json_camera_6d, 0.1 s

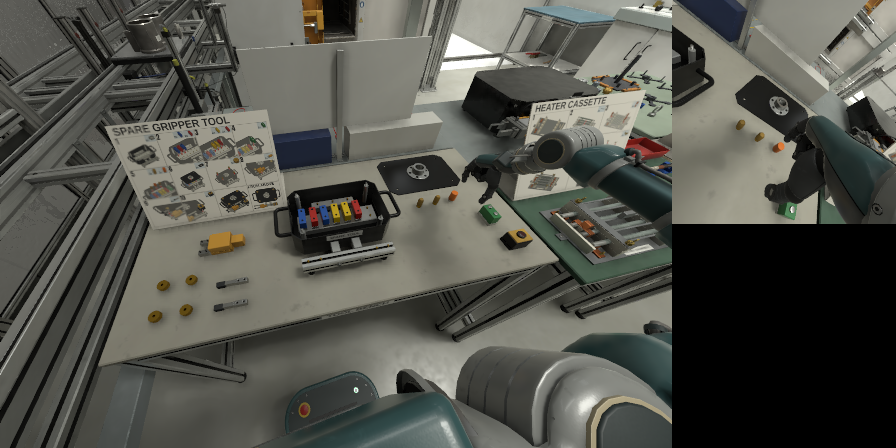R 385 -99 627, -1 61 79, -21 -77 60, 47, tips 15 4 124, 15 89 125, 6 43 74, -10 40 66, -21 40 59. Base. Head -17 52. Camera 1421, 0 -61 -79
{"arm": {"position": [0.385, -0.099, 0.627], "rotation": [-0.978, 0.155, -0.138, -0.207, -0.774, 0.598], "gripper": 0.047, "thumb": [0.015, 0.004, 0.124], "index": [0.015, 0.089, 0.125], "middle": [0.006, 0.043, 0.074], "ring": [-0.010, 0.040, 0.066], "little": [-0.021, 0.040, 0.059]}, "base": [0.000, 0.000, 0.000], "head": [-0.295, 0.908]}

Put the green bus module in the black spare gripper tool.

{"arm": {"position": [0.442, -0.098, 0.631], "rotation": [-0.978, 0.159, -0.133, -0.207, -0.774, 0.599], "gripper": 0.048, "thumb": [0.015, 0.004, 0.124], "index": [0.015, 0.089, 0.125], "middle": [0.006, 0.043, 0.074], "ring": [-0.010, 0.041, 0.066], "little": [-0.021, 0.040, 0.059]}, "base": [0.000, 0.000, 0.000], "head": [-0.294, 0.908]}
